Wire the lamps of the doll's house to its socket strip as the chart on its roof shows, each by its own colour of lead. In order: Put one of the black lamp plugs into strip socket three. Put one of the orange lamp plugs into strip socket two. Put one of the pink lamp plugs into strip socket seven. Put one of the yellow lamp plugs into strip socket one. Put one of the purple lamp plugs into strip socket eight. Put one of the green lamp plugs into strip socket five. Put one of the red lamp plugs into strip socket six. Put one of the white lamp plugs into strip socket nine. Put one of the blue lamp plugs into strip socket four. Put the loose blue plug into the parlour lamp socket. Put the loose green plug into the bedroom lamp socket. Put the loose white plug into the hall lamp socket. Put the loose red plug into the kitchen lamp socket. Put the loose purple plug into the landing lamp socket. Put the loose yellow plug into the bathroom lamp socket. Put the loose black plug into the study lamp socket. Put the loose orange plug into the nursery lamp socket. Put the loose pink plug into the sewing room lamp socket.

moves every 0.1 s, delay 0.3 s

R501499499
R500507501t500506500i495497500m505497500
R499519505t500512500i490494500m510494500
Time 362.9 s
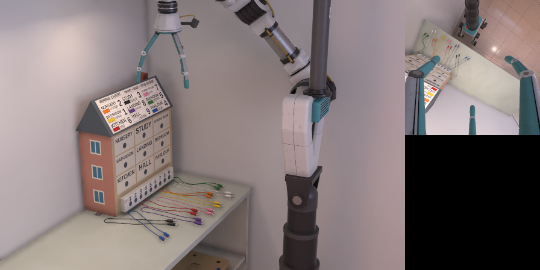C519 R478605688500600500456500410175t500404700i583548700m417548700e545556746

R498531509t500512500i490494500m510494500
R498539512t500511500i491495500m509495500e496505523
R498532510t500511500i490495500m510495500
R500519505t500511500i491495500m509495500
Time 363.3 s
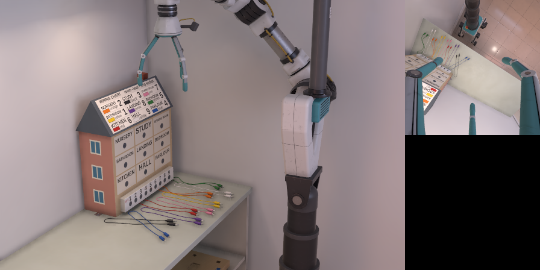C519 R478609690500600500456500410160t500414700i575543700m425543700e544557748

Rt500511500i491495500m509495500
Rt500511500i491494500m509494500
Rt500511500i491494500m509494500
Rt500511500i490494500m510494500
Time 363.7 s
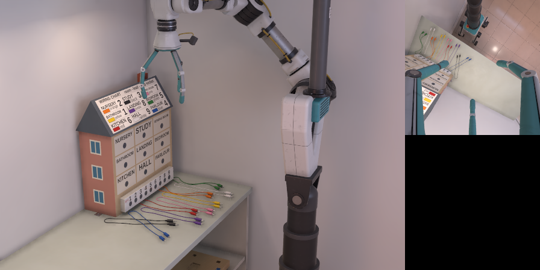C519 R477619693500600500456500410132t500428700i563537700m437537700e544558755

R501499498t500511500i490495500m510495500
R501499497t500511500i490495500m510495500
R502498496t500512500i490494500m510494500
Rt500512500i490494500m510494500
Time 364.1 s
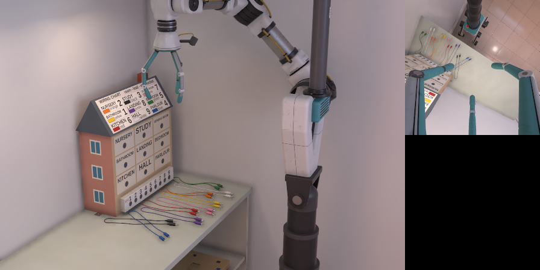C519 R477619693500600500456500410103t500443700i551529700m449529700e543558755

Rt500512500i490494500m510494500
Rt500512500i489494500m511494500
Rt500512500i489494500m511494500
Rt500513500i489494500m511494500
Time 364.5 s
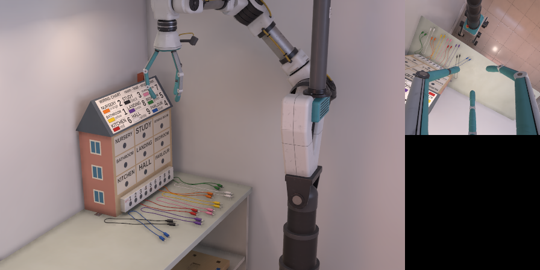C519 R477619693500600500456500410073t500459700i538522700m462522700e544558755

Rt500513500i489494500m511494500
Rt500506500i489493500m511493500 B500504500
Rt500506500i495497500m505497500 B500514500
Ri495497500m505497500 B501526500
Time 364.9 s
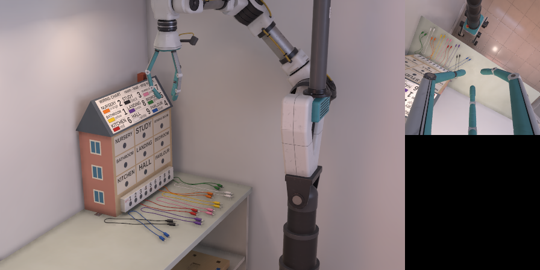C519 R477618693500600500456500410041t500476700i524514700m476514700e544558755

Rt500509497i490494496m510494496 B501537500
Rt500501500i498499500m502499500 B501547500
B501555500
B501561500
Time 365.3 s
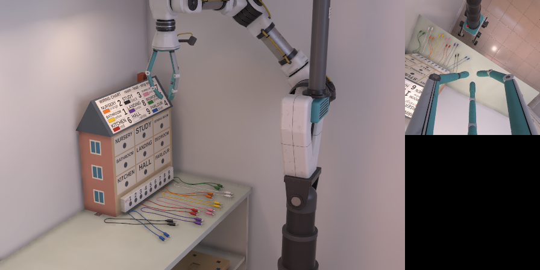C519 R476618690500600499456499410024t500483700i516509700m484509700e541558749

Rt500499500 B501564500
B502565500
B502565501
B501563501
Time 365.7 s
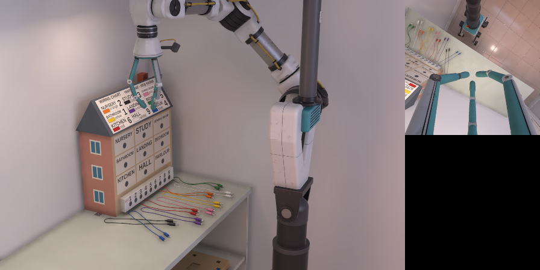C519 R462619663500600500456500410019t500484700i514508700m486508700e529559726

B501559500
B501553500
B501546500
R502499502 B501536500
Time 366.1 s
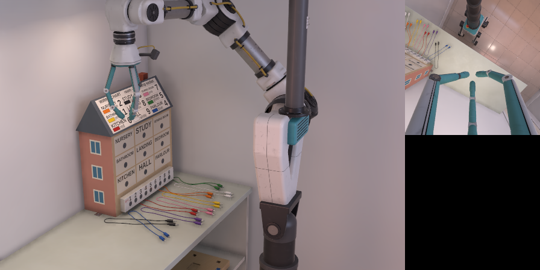C519 R449619639500600500456500410020t500484700i514508700m486508700e517558704

B501525500
B500513500
hold
hold
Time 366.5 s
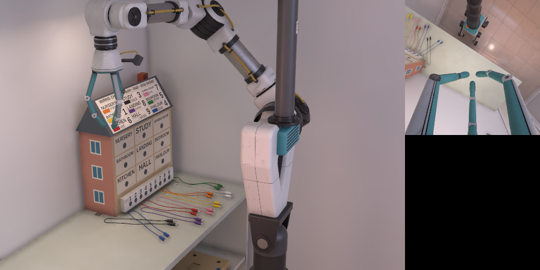C519 R440619621500600500456501410020t500484700i514508700m486508700e508558687

hold
hold
hold
hold
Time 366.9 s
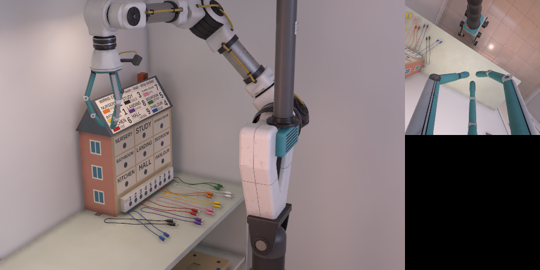C519 R441618622500600500456500410020t500484700i514508700m486508700e508558685

hold
hold
hold
hold
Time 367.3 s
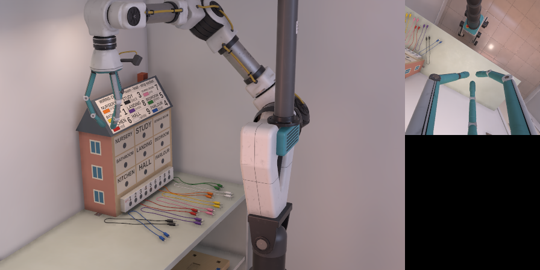C519 R440619621500600500456500410020t500484700i514508700m486508700e507558683

R501497498e490508507
R501491498e474520517
R501482499e462527522
R500474500e460526517
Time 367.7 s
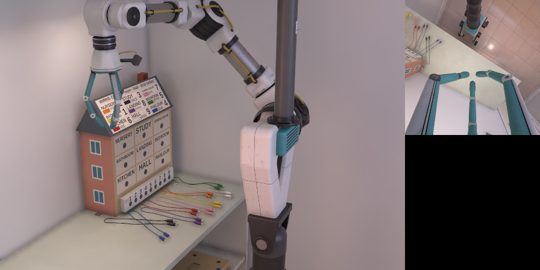C519 R440619621500600500456500410020t500484700i514508700m486508700e507558683

R500468499e465520508
R501469498e472513502
R501472498e478507499
R501477498e481506498
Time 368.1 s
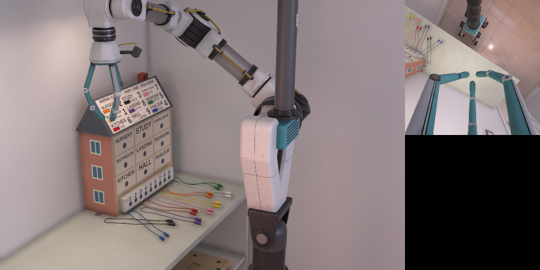C519 R440612621500600500456500410020t500484700i514508700m486508700e496565690

R501483498e485502499
Re491502499
R501497498
hold
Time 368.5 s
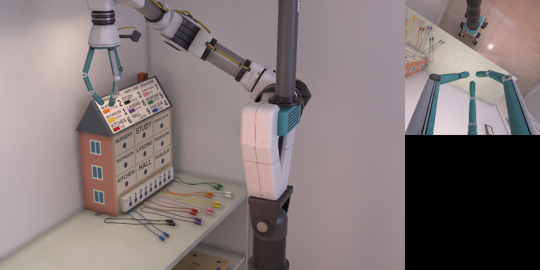C519 R440602621500600499456499410020t500484700i514508700m486508700e488569690

hold
hold
R502505504e503497509
R504514511e507495520
R506525522500501500500e514490534
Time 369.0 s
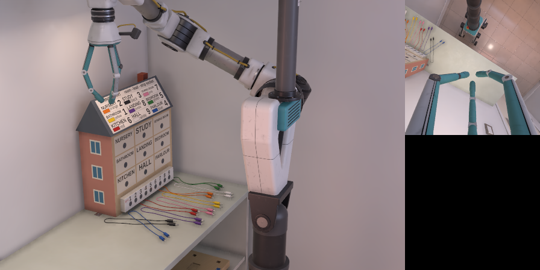C519 R440601621500600500456500410020t500484700i514508700m486508700e486569690

R508534530e521486542
R509543538500503499500e526486547
R510550544500504498500e522499550
R511554546500507498500e516515551
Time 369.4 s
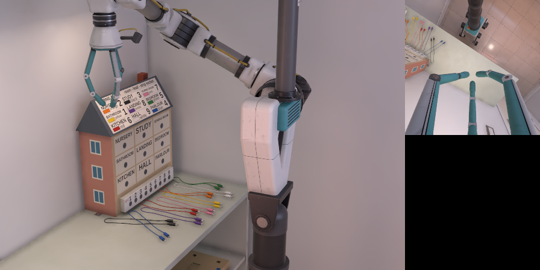C519 R441606625500600500456500410020t500484700i514508700m486508700e488567696

R510555547499508498500e513525550
R510555546500510497500
R510554545500511496500
R510554543501512496500
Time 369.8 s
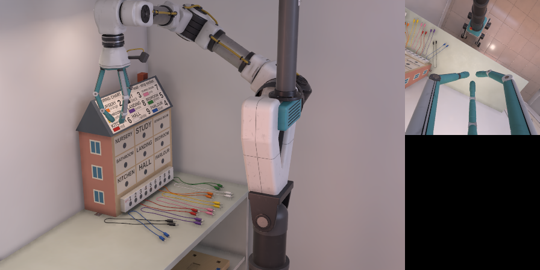C519 R444622640501600500452501413020t500484700i514508700m486508700e496566713

R510554543501512496500
R510554544501513496500e518528536
R510554545501513497500e519533535
R510553544501514497500e519536533
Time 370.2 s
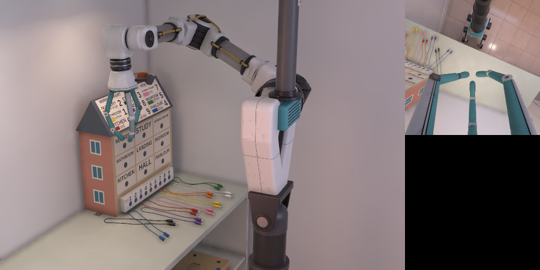C519 R448642657505600499441502420020t500484700i514508700m486508700e501576729

R510554544501514496500e519536530
R510553543501515496500
R510554543502515495500
R511553543502515495500
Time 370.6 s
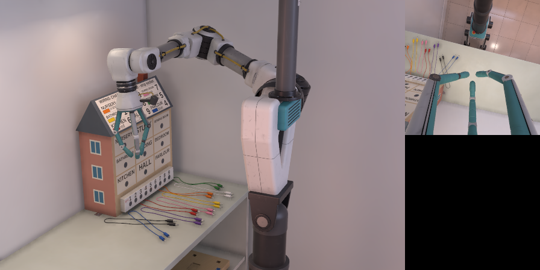C519 R452662673510600499429506430020t500484700i514508700m486508700e507587741

R510553543503516495500
R510553543503517496500e517525515
R509553542504517495500
R510553541504518495500
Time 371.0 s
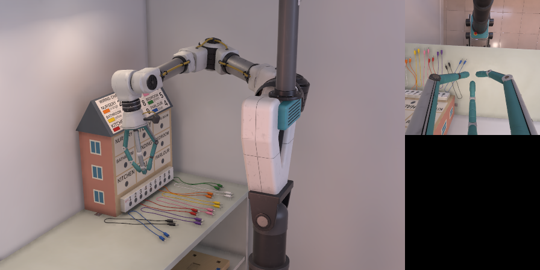C519 R456682689515599497417511445020t500484700i514508700m486508700e514599750

R510553541504519494500
R510552541505521494500
R509552539506522494500e507524504
R509551538507523493500e501522500
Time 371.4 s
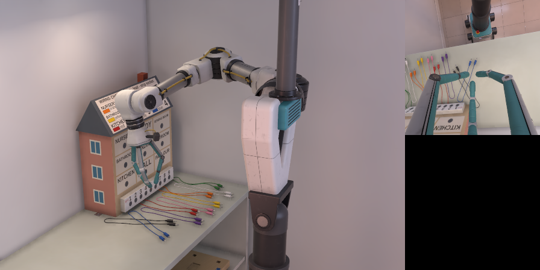C519 R460701705521598497409519464020t500484700i514508700m486508700e519608755

R509550536507523493500
R509545532506520494500
R509540526505514496500
R507530519503508498500
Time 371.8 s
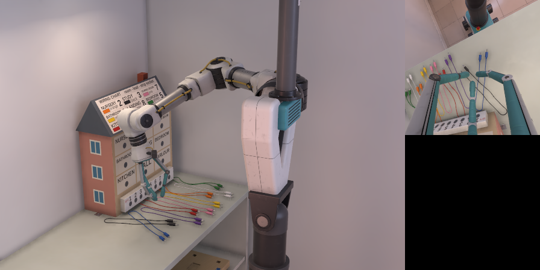C519 R464720720529596496405528491020t500484700i514508700m486508700e521617756

R505522512
R503514506
R502507502
R502503500
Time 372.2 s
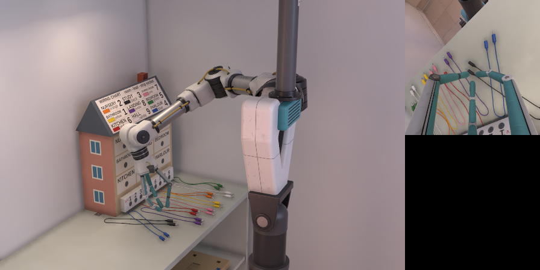C519 R467735730534594495407535511020t500484700i514508700m486508700e521624755

hold
hold
hold
hold
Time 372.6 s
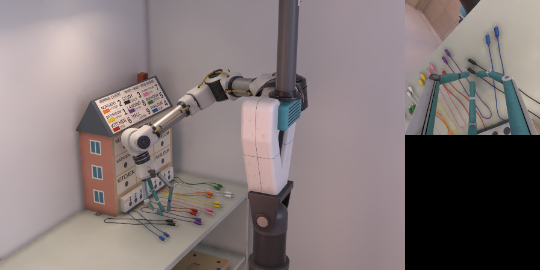C519 R468739732534594495407535512020t500484700i514508700m486508700e522627755

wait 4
R500498499
hold
hold
R501497493
R503495487
R505496481e500497500
R506498480501501501500e499497500
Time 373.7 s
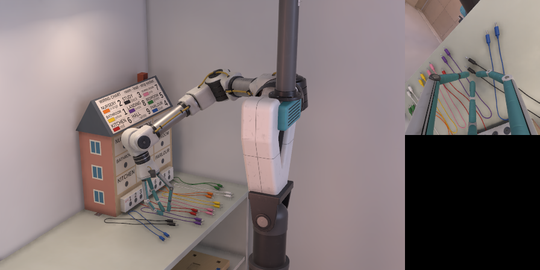C519 R468739732534594495407534512020t500484700i514508700m486508700e522627755

R505501484
R503502490
R502501495
hold
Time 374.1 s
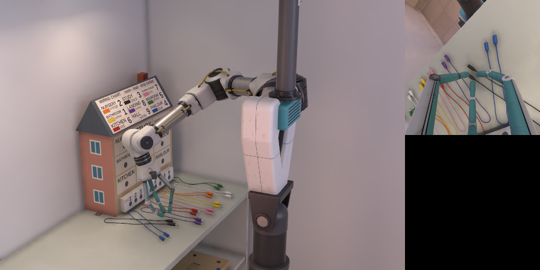C519 R469738726533594496407534513020t500484700i514508700m486508700e521626755

hold
hold
R501499499
hold
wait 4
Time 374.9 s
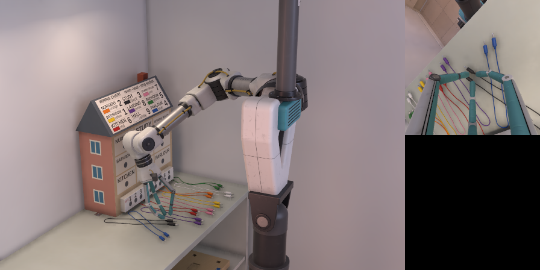C519 R469739725533594496407534513020t500484700i514508700m486508700e521626755

hold
R506508497500500499500
R510516497499500499500
R512521497
R509517498
R505512498
R502507498
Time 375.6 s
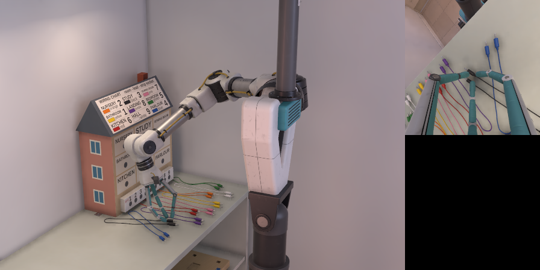C519 R472743724534594495407535513020t500484700i514508700m486508700e521627755

hold
hold
hold
hold
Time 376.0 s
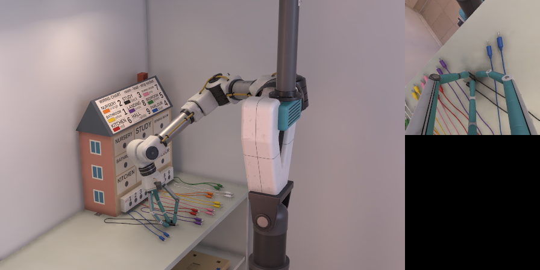C519 R473747724534594495407535513018t500484700i514508700m488507699e522630755

hold
hold
Rt500501500
hold
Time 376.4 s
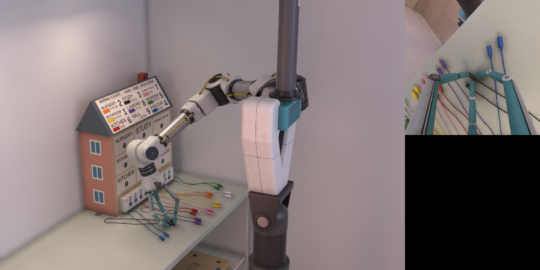C519 R473747724534594495407535513020t500484699i514508700m486508700e522630755

hold
R502500498
R504501498
R505501498
R505501498
Rt500501500
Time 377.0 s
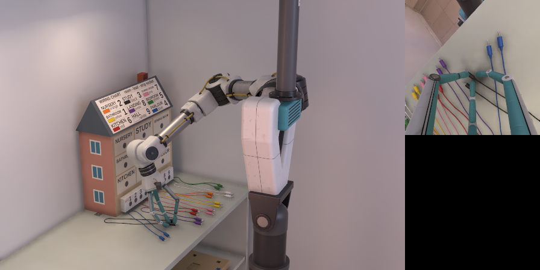C519 R473747724534594495407535513020t500484699i514508700m486508700e522631755

hold
hold
R502500499500499500500i497498500m503498500
R502500499500498500500t500499500i496497500m504497500
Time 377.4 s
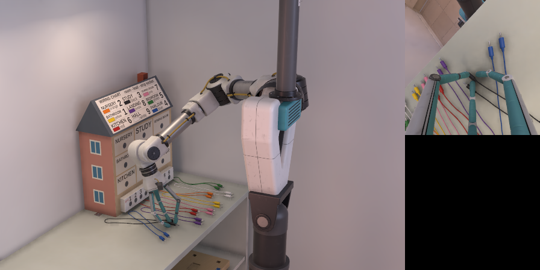C519 R474747724534594495407534513019t500485699i514508700m486508700e523630755

R503500498i495497500m505497500
Ri495497500m505497500
Ri495498500m500500499
R502500499t500503499i495498498m505498498
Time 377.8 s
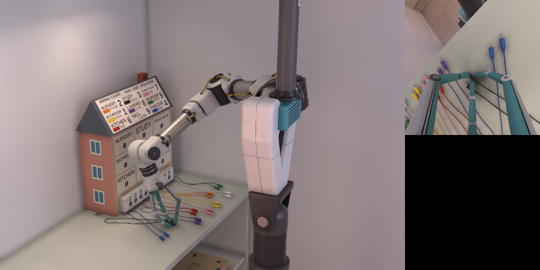C519 R475747724534594495407535512015t500485699i511506700m488507700e523630755

R502498499t500508498i490496496m510495496
R502496499t500509497i489494494m513493495
R502493499i487493494m514492494
R501490499t500509497m515492494
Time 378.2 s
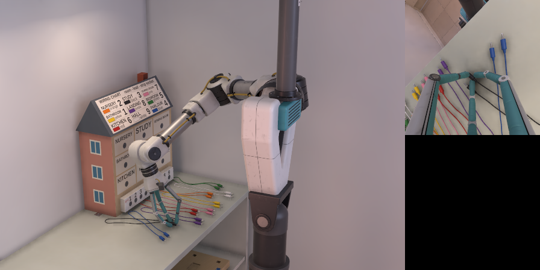C519 R475747724534594495407535511012t500485699i509505700m489505700e523631755

R502486499
R502483498m514493495
R502487498
hold
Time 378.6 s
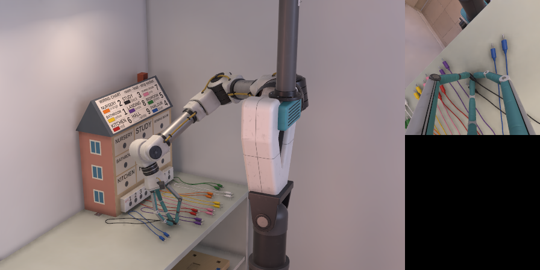C519 R476746724534594495407534511010t500486698i508504699m490505699e524630756

hold
hold
R501490499e500493501
R501479500500499500500
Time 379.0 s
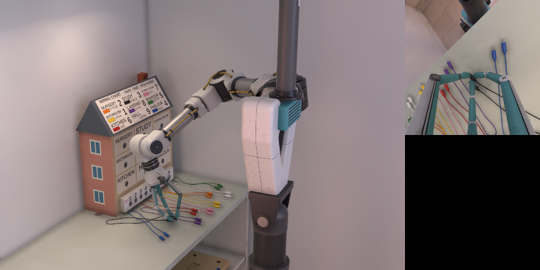C519 R476742724534594495407534511010t500486698i509504699m490505699e525628757

R501464501500496502500t500508497i488494495m512493495
R502455503499492503500
R502450507498483507500
R503451509497473511500t500508498
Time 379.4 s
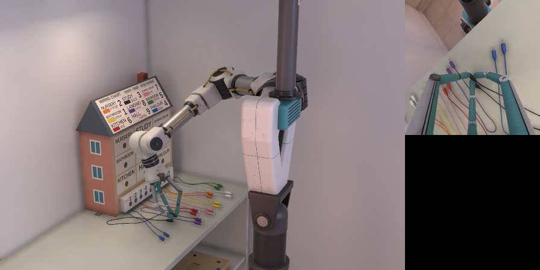C519 R476738724534594496407534511010t500486698i509504699m490505699e526625757

R504458511498464513500e536477515
R504465512501459513500e534481513
R502474513505456510500e528485510
R501480513509454508500e523492507
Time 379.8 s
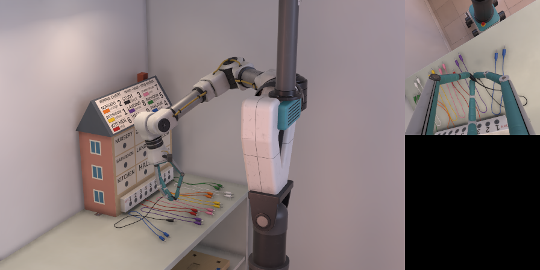C519 R476721727525597500404524487010t500486698i508504699m490505699e534617762

R500486514515453505500e515494505
R500491515520453504500e512499504
R500498515525453504500t500505498e509505503
R500504514528454505500i488495495
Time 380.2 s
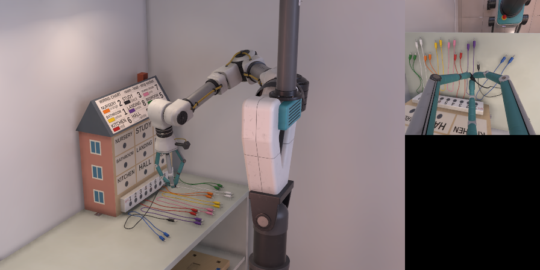C519 R476712734508598516422516439008t500488698i508503699m490504699e544611765

R499510514529455507500m513495495e528541504
R498514515528456508500i488496495e546556505
R499518517525457509500e561554503
R498520519523458508500e564535502
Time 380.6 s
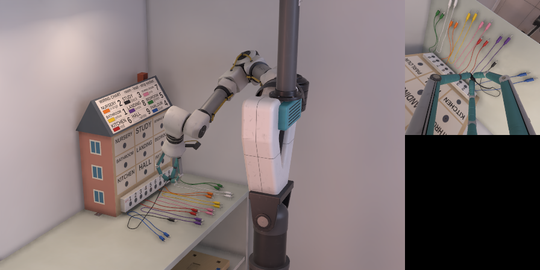C519 R474712741486589543465536413008t500488698i508503699m490504699e547612766

R496522519520459506500e561521499
R494524519518460502500e552509498
R493526518518462498500
R491528517519465495500
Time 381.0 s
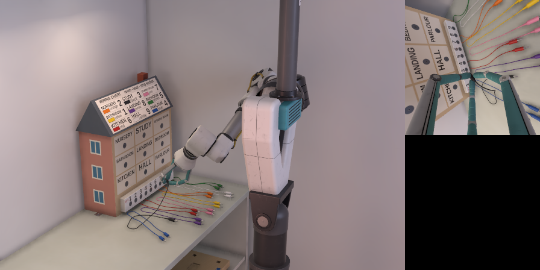C519 R471716748457574551501557418008t500488698i508504699m490504699e564629767

R487532517522469494500e507510497
R483536517524474495500i487497496m514495495
R480537517519482498500
R478534516511490499500
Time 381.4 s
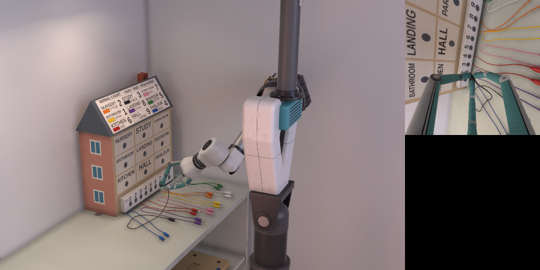C519 R466726754434563541539575446008t500488698i508504699m490504699e577632767

R478525513
R481515510t500504499
R488506505
R494502503m514495495
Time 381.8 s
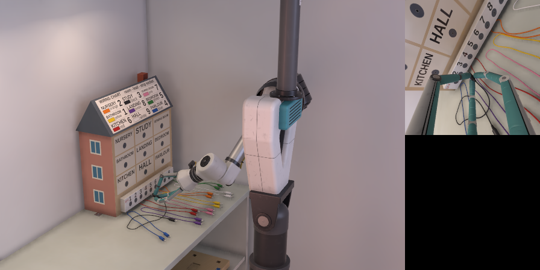C519 R459739761428558539551582472008t500489697i508504699m490505699e572638765

hold
hold
R500498499
hold
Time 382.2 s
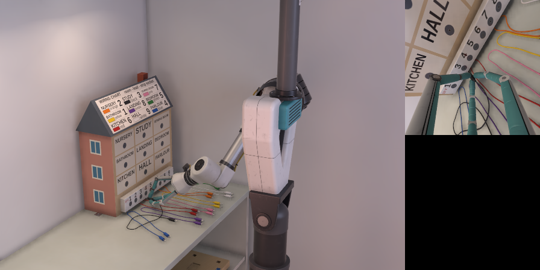C519 R454742763428558539551582473008t500489698i508504699m491505699e567641765

Ri486497495
hold
Rm514496495
hold
Rt500503499
hold
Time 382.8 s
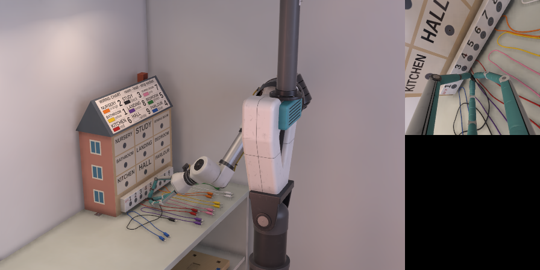C519 R454742763428558539551582472008t500489698i508505699m490505699e567641765

hold
R499498499499500498500t500508498i480494492m520492492
R498497500498499496500t500510497i478493491m523491491
R497495500497499494500i477492490m523491490
R497495500497499493500m523490490
